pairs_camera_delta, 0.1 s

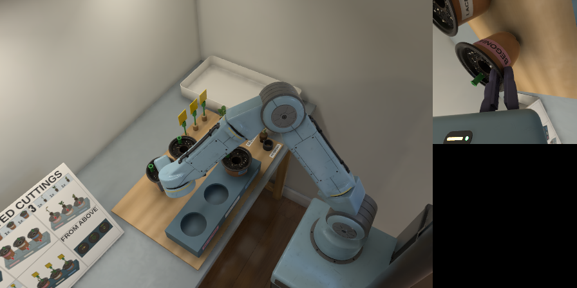R -152 119 1059, -25 14 96, 46 89 -1, 9. Base. Camera 1797, -4 -62 -78

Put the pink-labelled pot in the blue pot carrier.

position x=+6 y=-8 z=-32 rotation rx=+0.6 ry=+1.4 rz=+2.0 grip=-8
